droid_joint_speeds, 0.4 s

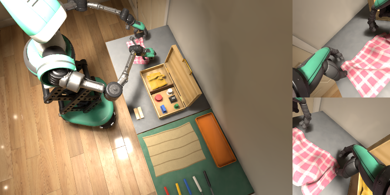R joints 72 34 -76 90 40 -63 57, 606 -77 45, 0 6 -100, 100 8 1, 40, tips 15 19 124, 24 75 125, 6 75 125, -10 40 66, -21 40 60. L joints 66 39 -66 86 52 -55 32, 617 124 46, -2 -10 -99, -96 28 -1, 40, tips 15 -19 124, 24 -74 125, 7 -75 125, -10 -40 66, -22 -39 60. Torso joints 230. Base. Camera 311 -826 1230, 13 35 -93, 94 -34 0

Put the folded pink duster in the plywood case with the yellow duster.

[0.10, 0.00, 0.07, 0.01, 0.12, -0.11, -0.08, 0.55, 0.000, 0.000, 0.000, 0.000, 0.000, 0.000, 0.000, 0.000, 0.000, 0.000, 0.000, 0.000, 0.000, 0.000, 0.000, 0.13, -0.01, 0.02, -0.01, 0.10, -0.11, -0.03, 0.54, 0.000, 0.000, 0.000, 0.000, 0.000, 0.000, 0.000, 0.000, 0.000, 0.000, 0.000, 0.000, 0.000, 0.000, 0.000, 0.000, 0.000, 0.000, 0.000]
